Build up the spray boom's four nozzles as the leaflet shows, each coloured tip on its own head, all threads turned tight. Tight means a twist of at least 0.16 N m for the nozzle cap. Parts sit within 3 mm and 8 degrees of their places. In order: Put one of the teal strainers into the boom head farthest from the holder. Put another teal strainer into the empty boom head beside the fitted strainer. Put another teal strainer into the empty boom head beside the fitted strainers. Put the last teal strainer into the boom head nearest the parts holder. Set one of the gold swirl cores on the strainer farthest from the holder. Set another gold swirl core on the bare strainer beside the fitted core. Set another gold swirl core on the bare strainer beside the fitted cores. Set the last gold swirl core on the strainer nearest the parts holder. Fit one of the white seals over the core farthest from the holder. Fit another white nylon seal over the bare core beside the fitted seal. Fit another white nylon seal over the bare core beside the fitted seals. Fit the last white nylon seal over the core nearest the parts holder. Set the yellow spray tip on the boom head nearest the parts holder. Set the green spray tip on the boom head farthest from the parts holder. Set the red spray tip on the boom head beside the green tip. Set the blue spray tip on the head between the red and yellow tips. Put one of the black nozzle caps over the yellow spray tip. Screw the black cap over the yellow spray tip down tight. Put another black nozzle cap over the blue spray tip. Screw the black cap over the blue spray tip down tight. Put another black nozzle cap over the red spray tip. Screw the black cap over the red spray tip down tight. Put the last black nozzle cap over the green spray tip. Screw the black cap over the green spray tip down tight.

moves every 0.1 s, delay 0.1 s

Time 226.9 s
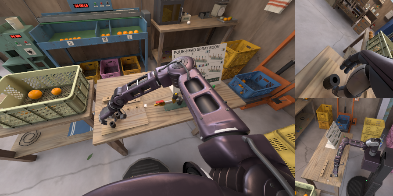C552 R448626310501600500404500473038t512514605i520565606m505565605r492534556l482533550e529553321 E491552

hold
hold
R500504498
R501507498
R501511498
R500512499
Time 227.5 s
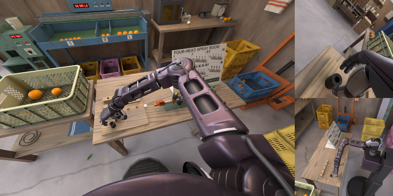C552 R448629309500600500404500473038t512514605i520565606m505565605r492534556l482533550e529555321 E491552

R500512499
R500510499
R500507499
R499503499t500505500i500494500m500495500
R499501499
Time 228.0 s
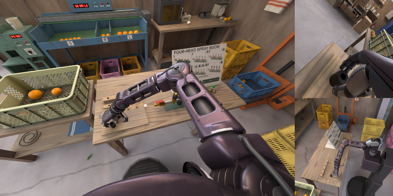C552 R448633309500600500404500473038t512514605i520565606m505564605r492534556l482533550e528558321 E491552

Rt500505500i500494500m500495500
Rt500504500i500494500m500495500
Rt500504500i500494500m500495500
Rt500499500i500498500m500495500
Rt500504499i499496499m500498499
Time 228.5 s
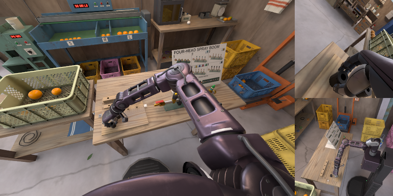C552 R448634309500600500404500473025t512519605i520557606m505557606r492534556l482533550e528558321 E491552

Rt501513497i499493498m500496498r500500498l500500498
Rt502522494i499490497m500493497
R500499499t502523493i498489497m500492497r500500497
R500492499i498488496m500491496l501500498
R500484499r500500498
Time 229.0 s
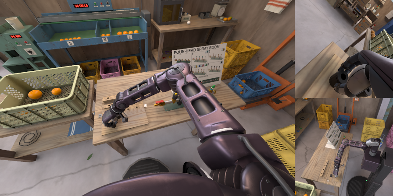C552 R448633309500600500404500473023t512521604i520556606m505556605r492533553l482533548e528558321 E491552

R500474500r500500498l501500498
R503468501t503522493r500500498l500500498e507477502
R514469505500501500500
R528474510500502500500r500500498l500500498
R541480515500502500500
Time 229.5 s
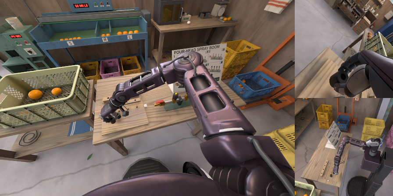C552 R455618312500600500403500475022t512520604i520556606m505555605r492533550l482533545e537547322 E491552

R548485517500502500500e550491496
R551488519500503500500m499491497r500501498l500501499e553492492
R551489519500503499500
R550489519500503499500
R549489519
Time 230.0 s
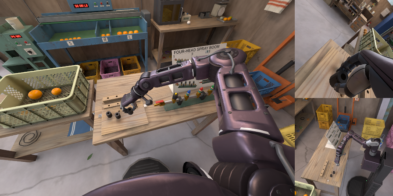C552 R478612321500600500402500479022t512521604i520556606m505556605r492534548l482534544e558544319 E491552

R550489519500502500500e545501480
R551489519500503499500r499501499l500501499e541500478
R551489519500503499500e537500477
R550489519500503499500e533501477
R550488519500503500500e530501477
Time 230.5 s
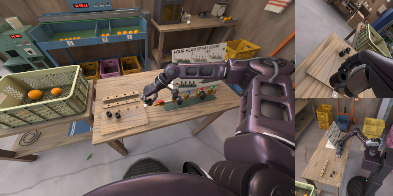C552 R507605333500600500401500484022t512521604i520556606m505556605r491535547l482535543e585545306 E491552

R550489519500503500500e526502478
R550490519500503499500e521500480
R550490519500503499500
R550492519499503499500
R551493520500503499500
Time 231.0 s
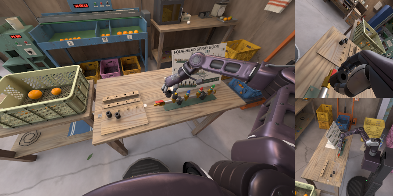C552 R531600342500600500401500489022t512521604i520556606m505556605r491535547l482535543e594546298 E491552

R551495520500503499500
R550497519500503499500e504500495
R546500517e501501499
R539502515500502500500e498500502
R526506510e498503502
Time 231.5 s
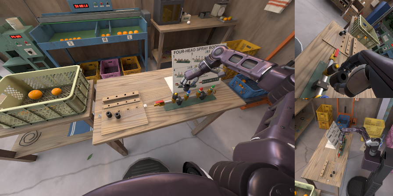C552 R559600353499600499400499494022t512521604i520556606m505555605r491535547l482535543e597547294 E491552

R514507506501501499500
R505505502
hold
hold
hold
hold
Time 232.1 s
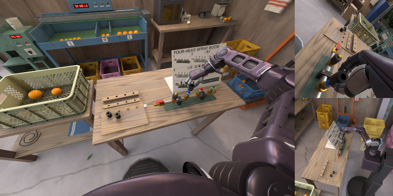C552 R563602355500600500400500495022t512521604i520556606m505555605r491535547l482535543e597549295 E491552

R499503499499500500500
R498507499
R498510499499500500500
R499511499
R500511499
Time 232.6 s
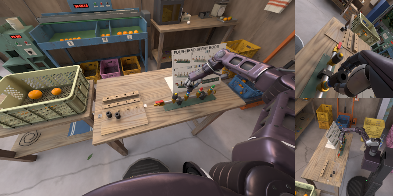C552 R563605355500600499400500495022t512521604i520556606m505555605r491535547l482535543e596550295 E491552

R500510499
R499510499
R499510500
R499510500
R499509499
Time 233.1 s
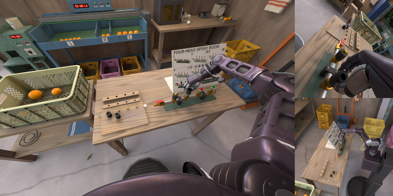C552 R563611355500600499400500495022t512521604i520556606m505555605r491535547l482535543e596552296 E491552

R499508499
R499506499
hold
hold
R500500499501504500500
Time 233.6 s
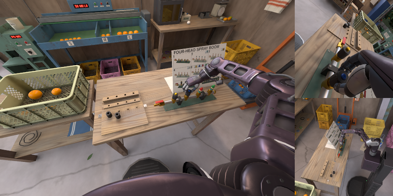C552 R563614355500600499400500495022t512521604i520556605m504555605r491535547l482535543e595554297 E491552

R500500499501511499500
R500500499501528499500e517494480
R500501499501543499500
R501501499501549500500
R501501499500547500500
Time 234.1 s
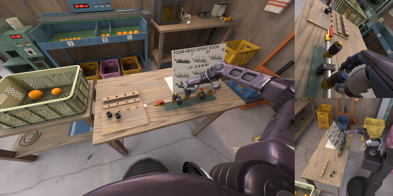C552 R564615355501600500408501540022t512521604i520556605m505556605r491535547l482535543e601552289 E491552

R500501499500543500500t504521494i498486496r500501500
R500501499500540500500
R499501499500538500500
R499501499500539500500
R499501499500543500500
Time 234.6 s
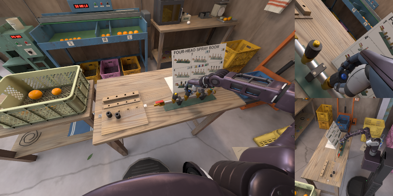C552 R563614355500600499466501594022t512521604i521556606m505556605r491536547l482535543e606550280 E491552

R499501499501547500500
R500501499501551499500
R499500499501547499500t503513497i498492498m500494498
R499499499500531499500t500502500i500498500m500499500
R499499499500507499500t500498500i500502500m500502500
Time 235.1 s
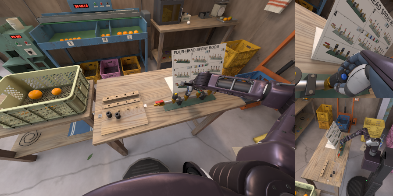C552 R563614355500600500537500593023t512521605i521556606m505556605r491536547l482535543e603551287 E491552

R499499499499476500500t500497500i500504500m500504500
R500500499499455500500t501495500i500508500m500506500r500499501l500500501
R500499499500450500500i499506500m500506500r500498503l501498502
R500499499501454500500t501498500i499503500m501503500r500499505l500498504
R499499500501457500500l500499503
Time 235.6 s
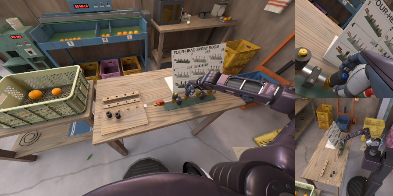C552 R563615355500600499484501599036t512515605i520564606m505563605r492534549l482534544e606551282 E491552

R500499501500460500500r500500502
R500499501500461500500i500499500m500499500r500500502l501500501
R499500500500459500500l500500501
R498499499500456500500r500500502l500500501
R498499499500452501500t500505500i500493500m500495500r500500503l500500503
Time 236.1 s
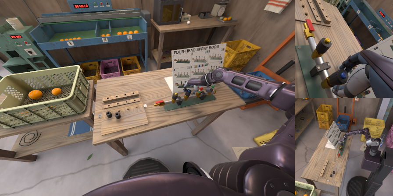C552 R564615355501600499422501562035t513515605i520563606m505563605r492534553l482533547e605552282 E491552

R498499499500448501500m500495500r500500502
R498499500501452501500t500505500i500492499m500494500
R498499500t500505500i500497499m500494500
R499499499500502500500t500501499i500496499m500499499
R500499498500529499500t500510497i499493498m500497498r500500499l501500499e516493481
